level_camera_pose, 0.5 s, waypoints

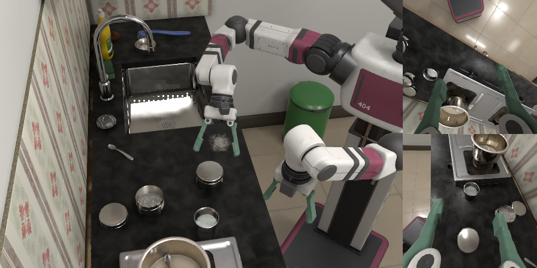R 46 928 871, -11 72 -69, -98 6 21, 100. L 213 875 641, 0 100 0, 81 0 -58, 100. Camera 1154, 0 70 71, 100 0 0
R511732468489572431402506521100 L553719410500600500581500442100

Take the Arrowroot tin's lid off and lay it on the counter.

R507766484480571433404500528100
